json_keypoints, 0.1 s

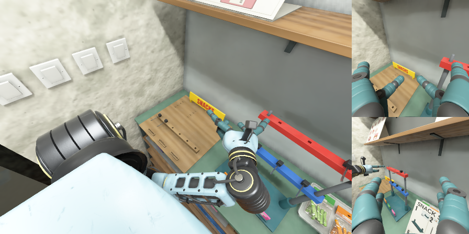R 331 -380 435, 74 67 -5, 67 -74 0, 112, tips 19 -66 131, 19 66 131, -19 66 131, -19 -66 131. L 433 142 362, 79 57 -20, 59 -81 0, 112, tips 19 84 122, 19 -84 121, -19 -21 131, -19 21 131. Base. Head 48 50. Camera 103 55 718, 43 48 -77, 74 -67 0
{"right": {"points": [241.8, -459.8, 441.5, 286.9, -330.7, 435.1, 375.0, -428.6, 435.3], "thumb": [18.7, -65.9, 131.3], "index": [18.6, 65.8, 131.1], "middle": [-18.6, 66.4, 131.0], "ring": [-18.6, -66.2, 131.0]}, "left": {"points": [337.2, 73.1, 385.3, 471.1, 88.8, 361.3, 393.9, 195.5, 361.8], "thumb": [18.7, 84.3, 121.5], "index": [18.6, -84.1, 121.5], "middle": [-18.6, -20.9, 130.9], "ring": [-18.6, 21.5, 131.0]}, "base": [0.0, 0.0, 0.000], "head": [0.839, 0.874]}

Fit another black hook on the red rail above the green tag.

{"right": {"points": [241.2, -459.7, 415.9, 286.3, -330.6, 409.3, 374.4, -428.6, 409.6], "thumb": [18.7, -66.2, 130.6], "index": [18.6, 66.1, 130.5], "ring": [-18.6, -66.1, 131.0]}, "left": {"points": [336.6, 73.3, 359.1, 470.4, 88.8, 335.1, 393.3, 195.6, 335.6], "thumb": [19.1, 83.5, 121.3], "index": [18.6, -84.1, 121.0], "middle": [-18.6, -20.6, 130.8]}, "base": [0.1, -0.1, 0.001]}
